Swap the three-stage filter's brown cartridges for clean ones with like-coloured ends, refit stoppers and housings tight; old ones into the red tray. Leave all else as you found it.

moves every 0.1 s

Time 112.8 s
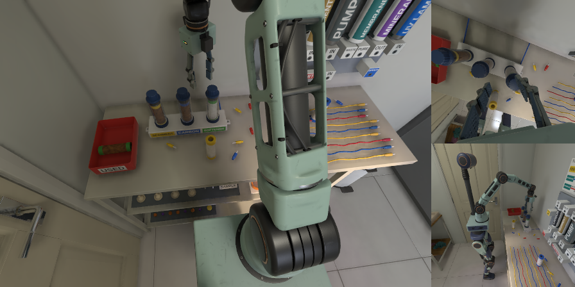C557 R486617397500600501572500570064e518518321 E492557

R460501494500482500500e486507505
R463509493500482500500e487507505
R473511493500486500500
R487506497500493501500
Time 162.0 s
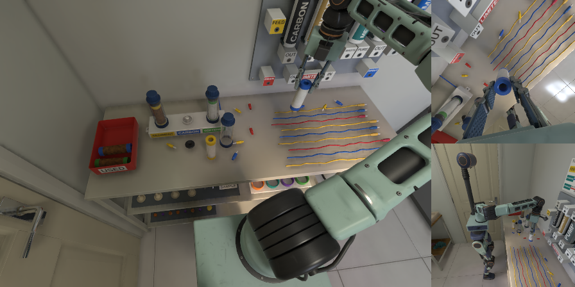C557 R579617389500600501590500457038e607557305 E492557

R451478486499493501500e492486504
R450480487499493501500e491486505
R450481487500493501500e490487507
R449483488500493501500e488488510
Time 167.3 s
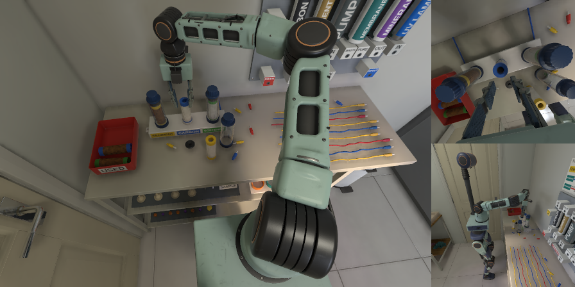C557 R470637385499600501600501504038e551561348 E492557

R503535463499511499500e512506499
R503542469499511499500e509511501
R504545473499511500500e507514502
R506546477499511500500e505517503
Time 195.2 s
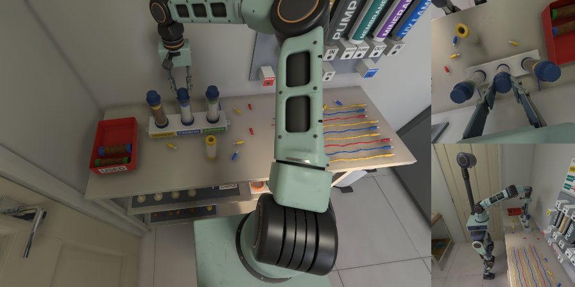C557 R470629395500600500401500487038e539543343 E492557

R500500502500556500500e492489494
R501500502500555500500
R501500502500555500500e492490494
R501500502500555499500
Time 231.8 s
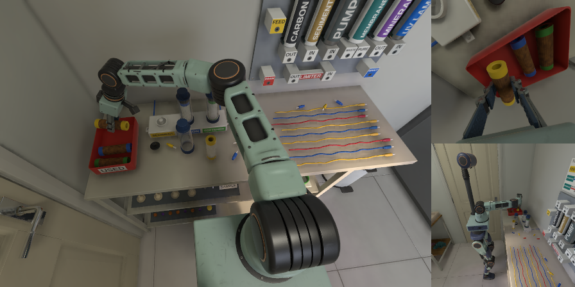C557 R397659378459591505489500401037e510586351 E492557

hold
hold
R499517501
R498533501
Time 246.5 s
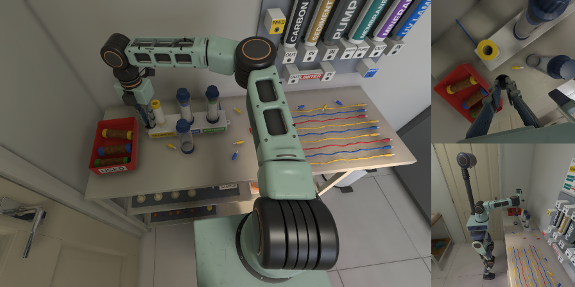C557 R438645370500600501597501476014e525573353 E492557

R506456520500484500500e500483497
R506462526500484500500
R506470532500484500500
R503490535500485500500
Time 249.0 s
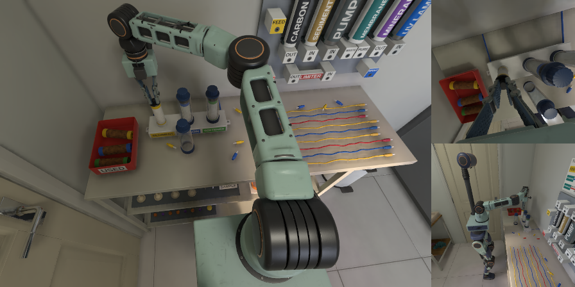C557 R441636391500600501599500513014e521572352 E492557

hold
R500498500500500500516
hold
hold
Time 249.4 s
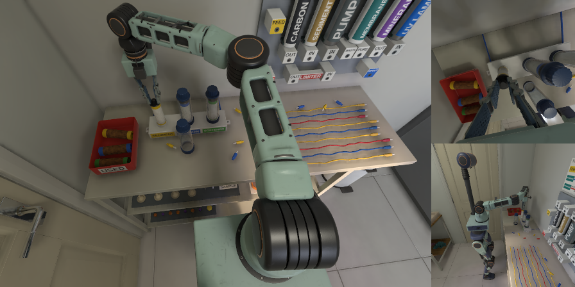C557 R441635391500600501599500513029e520571352 E492557

hold
hold
hold
R504493493500499500535
R509480482500498500500
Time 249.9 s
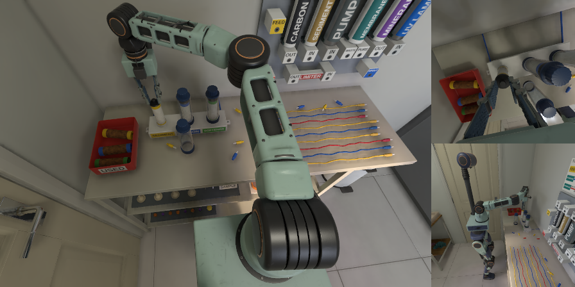C557 R442635390500600501599500514031e522571352 E492557

R519475472500496500500e530485499
R530483465499494500500e542490499
R539494464499494500500e549495498
R544501467499494500500e552497495
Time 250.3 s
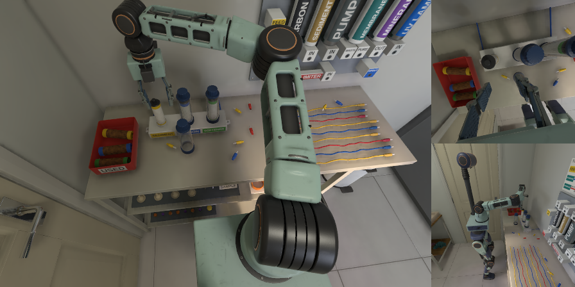C557 R453627376499600502598500521065e539566351 E492557

R544507469498494500500e549500493
R541513472498494499500e544505492
R530514479499495499500e531508494
R514508490
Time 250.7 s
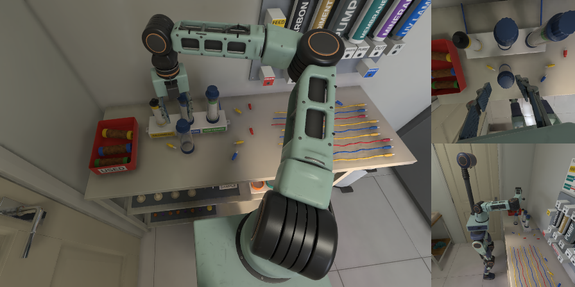C557 R470632365499600502596500529065e557567348 E492557

hold
hold
R500500500
R501505500
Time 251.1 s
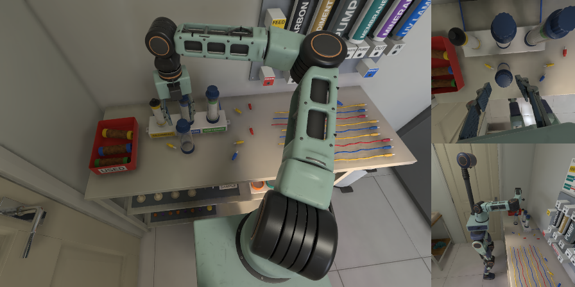C557 R471632364500600501596500530065e558567348 E492557

R501514500
R501518500499500500487
R500514500
R500508500
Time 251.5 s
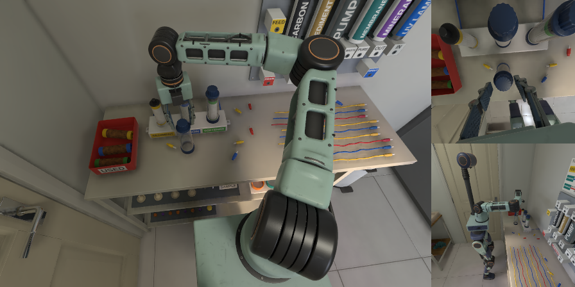C557 R471638364500600500596500530053e558570348 E492557

R500503500
hold
R500500500501500500460
R500500500501500500460
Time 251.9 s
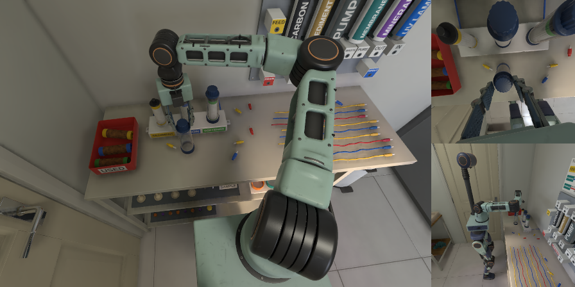C557 R471639364500600500596500530051e558570348 E492557

R500500500500500500460
R500500500499500500490
R500500500500500500490
R500500499500500500490
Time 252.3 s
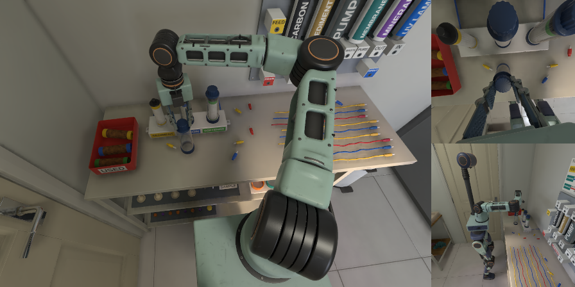C557 R471639364500600501596500530038e558570348 E492557

hold
R500500500
hold
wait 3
R496478503500496500500e495493500
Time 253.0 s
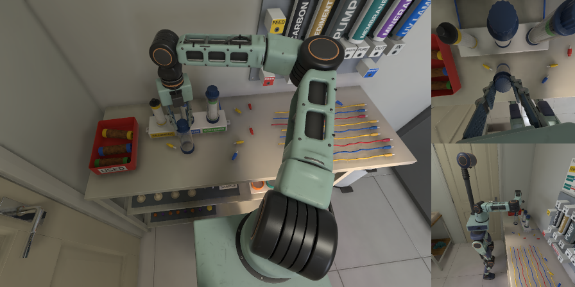C557 R471639364500600500596500530038e558570348 E492557

R491456506500493500500e489484500
R488447509500491500500e484478499
R486450510500490500500e480478499
R485451512500490500500e478471496
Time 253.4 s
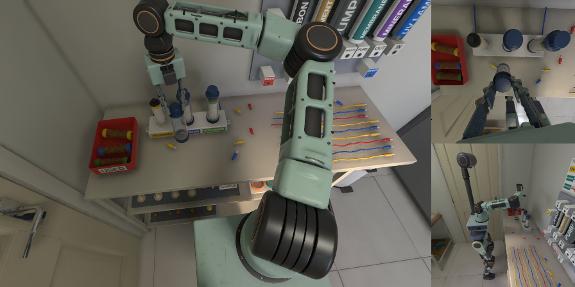C557 R466619367500600500591500542038e552562348 E492557

R483452513501490500500e476466493
R481452514501490500500e472465491
R480455516501490500500e470469490
R478458520501490500500e464477492
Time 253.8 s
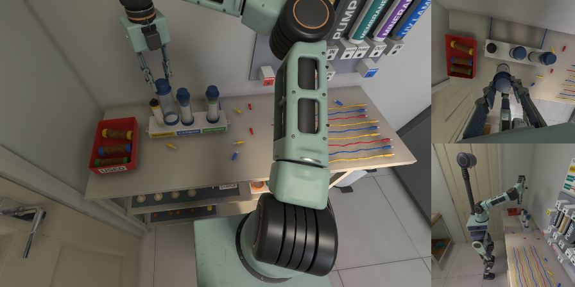C557 R458598373500600500584500555038e540547345 E492557

R475463524501490500500e458481491
R469477530501489500500e450491493
R467493534501490501500
R474513529501492500500
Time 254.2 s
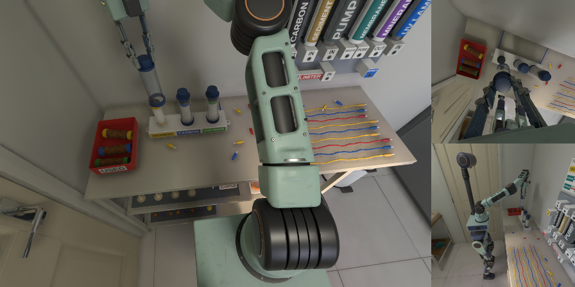C557 R446587385500600499574501567038e518544343 E492557

R483524520502494500500
R492518510
R498507504
hold
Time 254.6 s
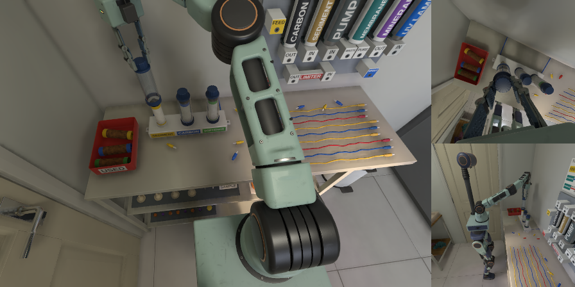C557 R441594391500600501570499571038e512548343 E492557

hold
R501509500
R501519500
R501529500499500500500
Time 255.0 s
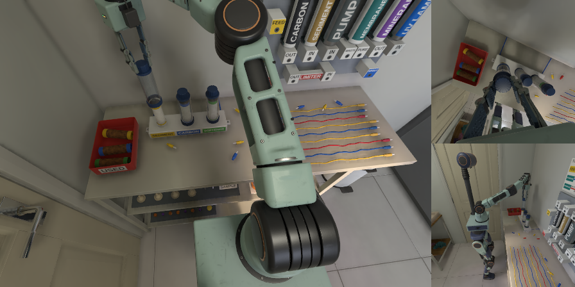C557 R441597391500600501570499571038e514550344 E492557

R500536500e510518509
R500540500e511521510
R500540500
R500538500
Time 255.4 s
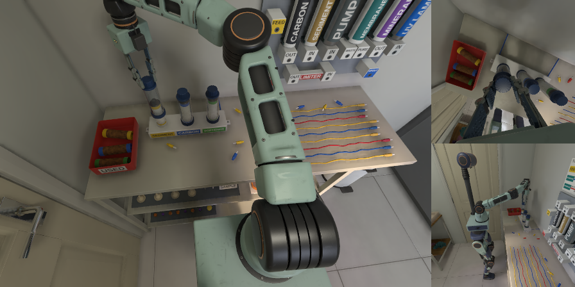C557 R441615391500600500570500571038e518557348 E492557

R500536500
R500527500
R500516500
R500506500
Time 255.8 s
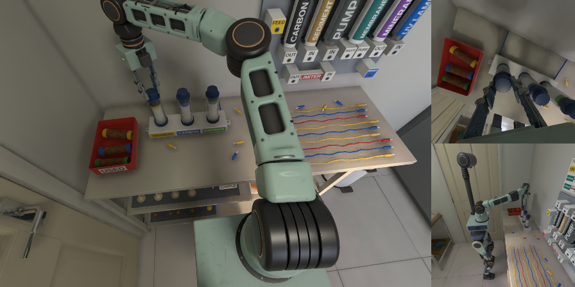C557 R441627391500600500570500571038e519562350 E492557

R501503500
hold
hold
R500503500500523500500e501503501
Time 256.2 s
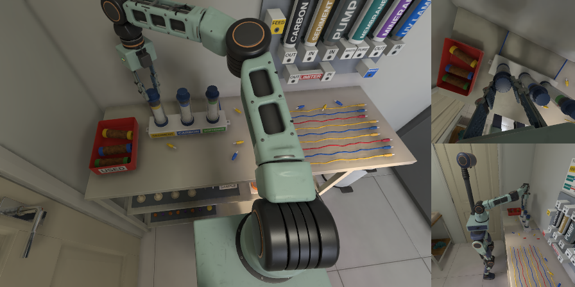C557 R441627391500600500573500568038e519562350 E492557

R500503500500546500500
R501503500500555500500
R501503500500556500500e500494499
R501503500500556499500
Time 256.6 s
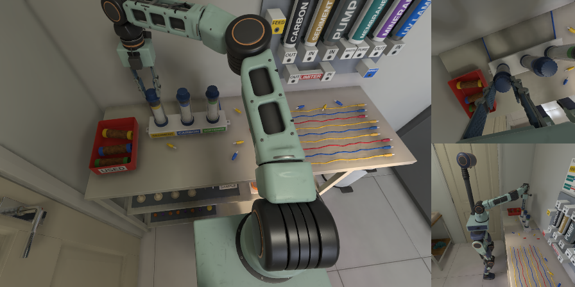C557 R441627391499600500600501494038e519560349 E492557

R501503500500557499500
R501503500500556499500e499495498
R501503500500556499500
R501503500500556499500
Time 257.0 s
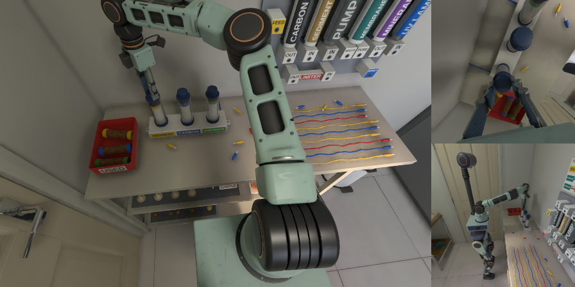C557 R441627391499600501562501422038e519557348 E492557

R501503500500556499500e498494497
R502503500499556499500
R502503500499556499500
R502503500499556499500e497494497
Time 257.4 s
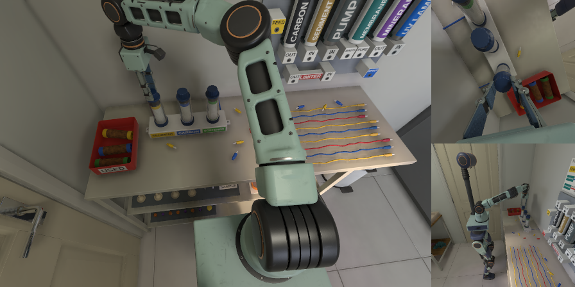C557 R441627391499600501484501401038e518553347 E492557

R502503500499556499500
R502503500499556499500
R502503500499556499500e496494496
R502503500499557500500
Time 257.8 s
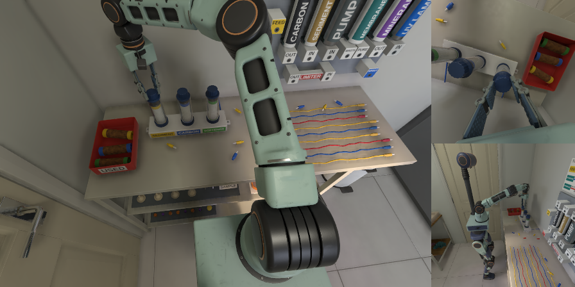C557 R441627391499600501416500446038e516549345 E492557

R501503500499557500500e496494496
R501503499499556500500
R501503499499556500500e496493496
R501503499499556500500
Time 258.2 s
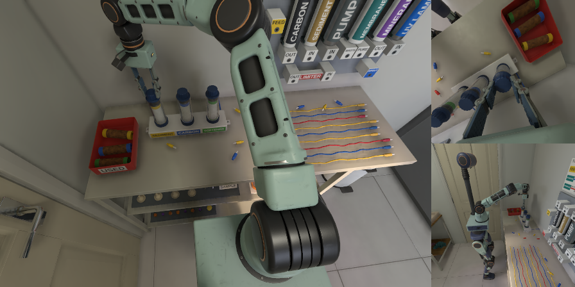C557 R441627391500600501403500526038e514546342 E492557

R501503500499556500500
R501503500500557500500e496494495
R501503500500556500500
R501503500500556500500
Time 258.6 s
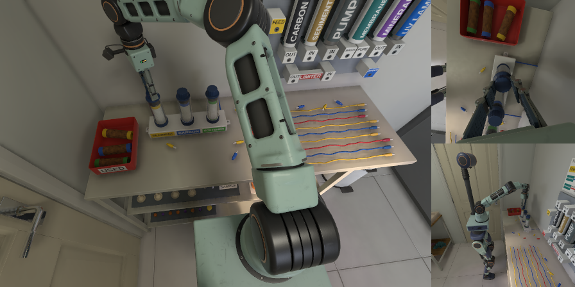C557 R441627391499600500454499589038e512543340 E492557

R501503500500556500500
R501503500500556499500e493493494
R500503500500553499500
R500503500500534499500
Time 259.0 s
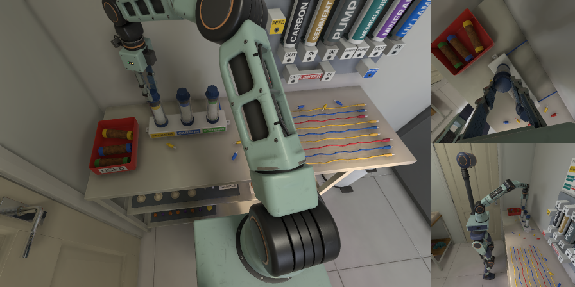C557 R441627391499600501523500597038e509539337 E492557

hold
hold
hold
R501501500500502499512
R501499500500500499500
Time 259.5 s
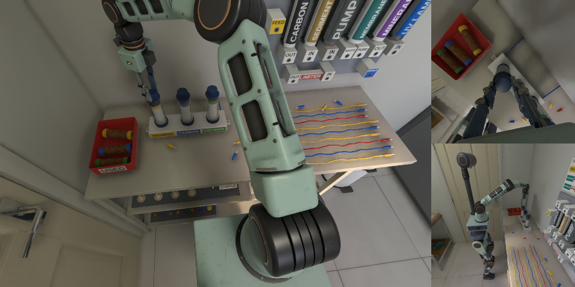C557 R441627391499600501534500594038e508538337 E492557

R501499500500480499500
R499498500500457500500e506507507
R499500500500446500500
R500500501500445500500
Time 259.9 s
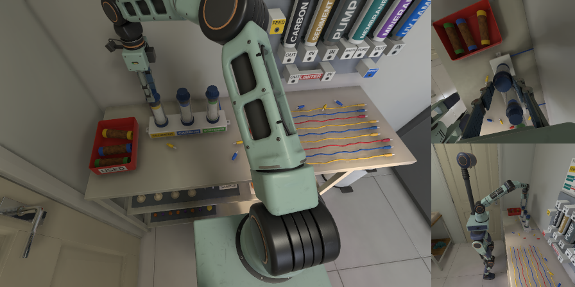C557 R441627391500600501483499599050e510541338 E492557

R500500500500444500500e507509507
R500500500500444500500
R501501500499444500500
R500500500499445500500e506510507
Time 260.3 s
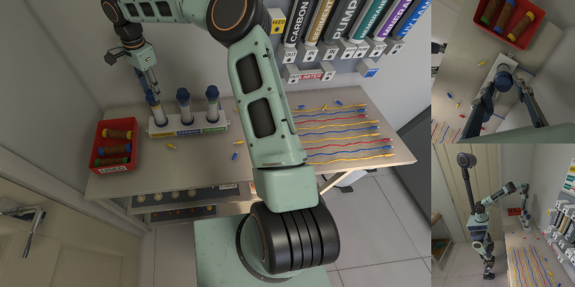C557 R441627391500600501421499562050e513544341 E492557

R500500500500445500500
R500500500500445500500
R500500499500445500500e505510506
R499500500500445500500
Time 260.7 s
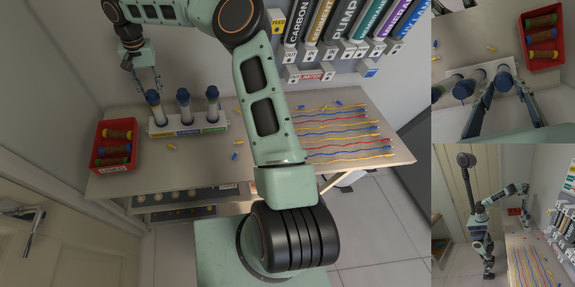C557 R441627391500600501404500474050e515548344 E492557

R500501501500444500500
R500500500500445500500e504509506
R500500499500444500500
R500501500499444500500
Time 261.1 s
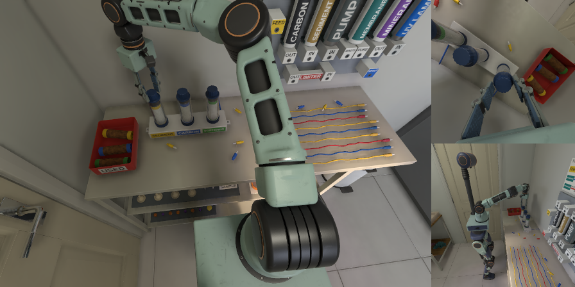C557 R441627391500600501455501411050e517552346 E492557

R500500500500445500500e503510504
R500500500500445500500
R501500500500444500500
R499500500500444500500e502509504
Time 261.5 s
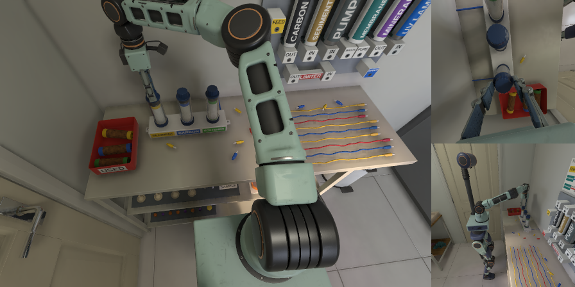C557 R441627391500600501527501404050e518555347 E492557

R499501500500445500500
R500501500500445500500
R500500500500444500500e502509503
R500500500500444500500
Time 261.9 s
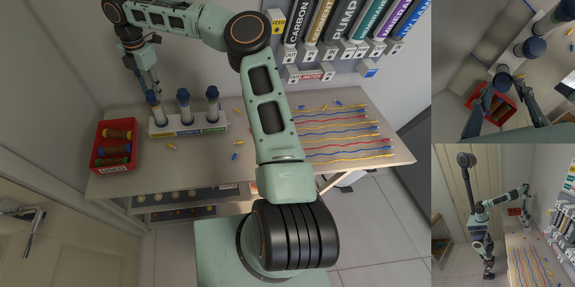C557 R441627391500600501593500464050e519559349 E492557

R500500500500444500500
R500500500500448500460e501506502
R500500500500467500460
R500500500500490500460
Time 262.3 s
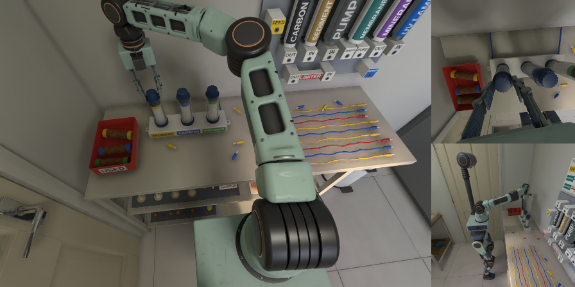C557 R441627391500600501594500533042e519561350 E492557

R500500500500519500460
R501500500500543500490e500496499
R501500500500554500490
R501500500500556500490
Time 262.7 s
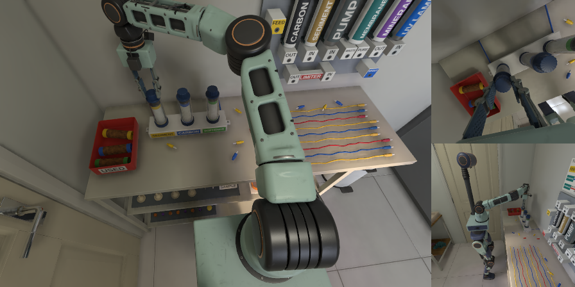C557 R441627391500600500599500484038e519560349 E492557

R501500500500556500500e498493498
R501500500500556500500
R501500500500555500500e499494498
R501500500500556499500
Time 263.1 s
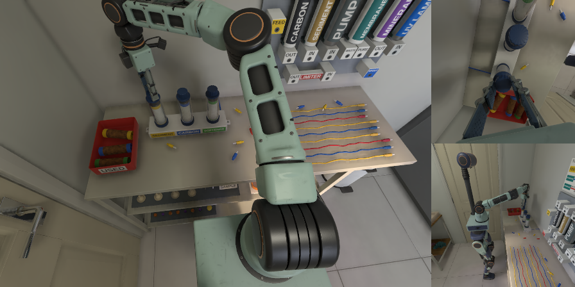C557 R441627391499600500554501416038e519557348 E492557

R501500500500556499500
R501500500500555499500e497492496
R501500500500556499500
R501500500500556499500e497493496
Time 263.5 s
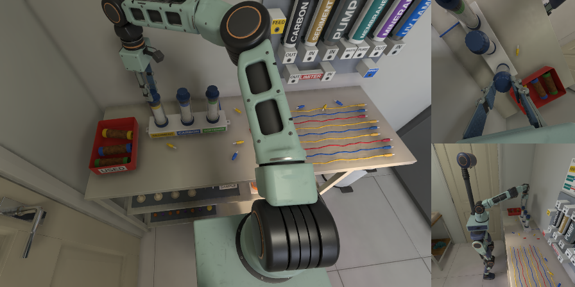C557 R441628391499600501473501404038e518553346 E492557

R501500500500555499500
R502500500500556500500
R501500500500556500500e497492496
R501500500500555499500
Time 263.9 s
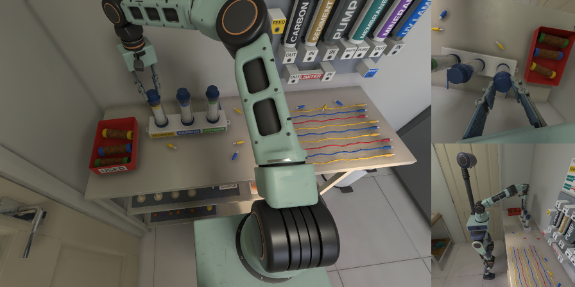C557 R441628391499600501410500455038e516549345 E492557

R501500500499555500500
R501500500500556500500e495491495
R501500500500556499500
R501500500500556499500e494492494
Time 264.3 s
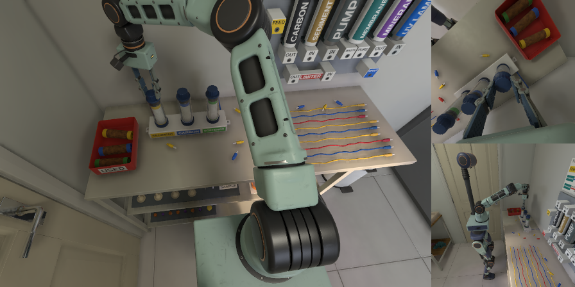C557 R441628391499600500403499526038e514545342 E492557

R501500500500556499500
R501500500500555499500
R501500500500556499500e493493494
R501500500500555499500
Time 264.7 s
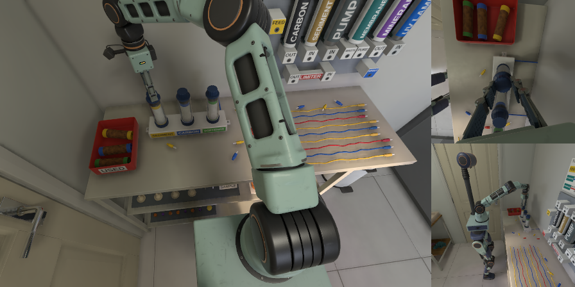C557 R441628391499600501465499594038e512542339 E492557

R501500500500555499500
R501500500500552499500e492495494
R501500500500532499500
R501500500500512500500
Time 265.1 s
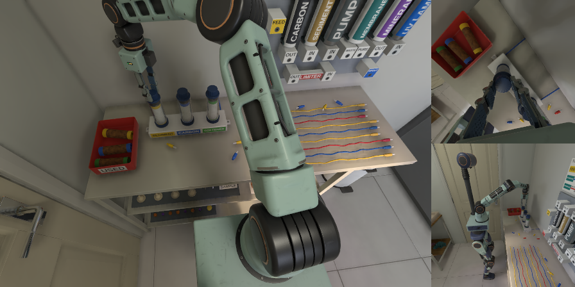C557 R441628391499600501532499595038e509539337 E492557

hold
hold
R501500500499501499511
R501501500499499499500
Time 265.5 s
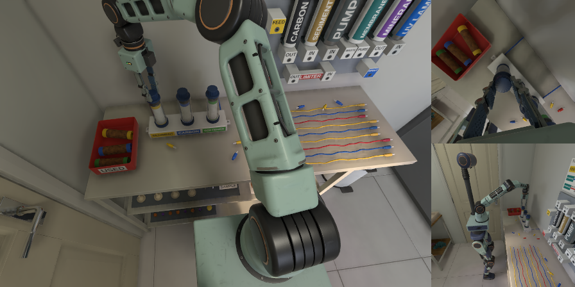C557 R441628391500600500535500594041e509539337 E492557

R500501501500479500500
R499500500500456501500
R500500499500446501500e509507508
R500500500500445500500
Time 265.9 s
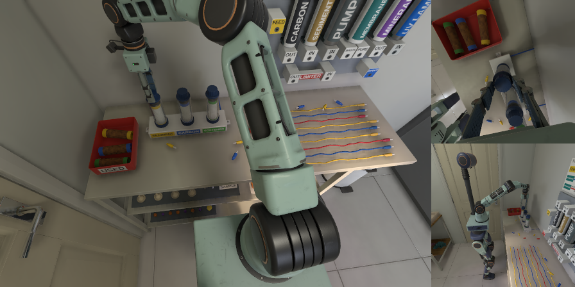C557 R441628391500600500493500600050e511541339 E492557

R500500501500445500500
R499500500500444500500e506509507
R500500500500444500500
R500500500500445500500
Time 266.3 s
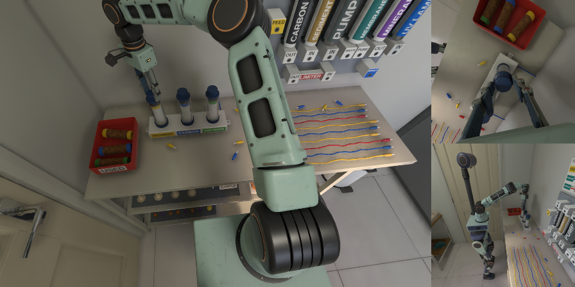C557 R441628391500600501415500553050e513545342 E492557

R500500499500445500500e506510507
R500500499500445500500
R500501501499445500500
R500500500499444500500e504511506
